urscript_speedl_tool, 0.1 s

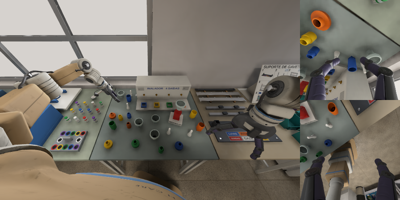R 299 380 145, -6 100 -8, 80 0 -59, 126, tips 0 -74 146, 0 74 147. L -247 525 534, 32 93 20, -52 0 85, 52, tips 0 34 146, 0 -34 147. Base. Head 21 45. Camera 616, 0 72 70, 100 0 0

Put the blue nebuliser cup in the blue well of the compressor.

speedl(in_tool([0.000, 0.000, 0.000, 0.00, 0.00, 0.00]), a=5) # right
rq_move(0) # right
set_thumb([0.000, 0.000, 0.000]) # right
set_index([0.000, 0.000, 0.000]) # right
speedl(in_tool([-0.003, 0.005, 0.003, -0.01, 0.00, -0.04]), a=5) # left
rq_move(151) # left
set_thumb([0.000, 0.000, 0.000]) # left
set_index([0.000, 0.000, 0.000]) # left
set_base([0.000, 0.000, 0.00])
set_head([0.00, 0.00])
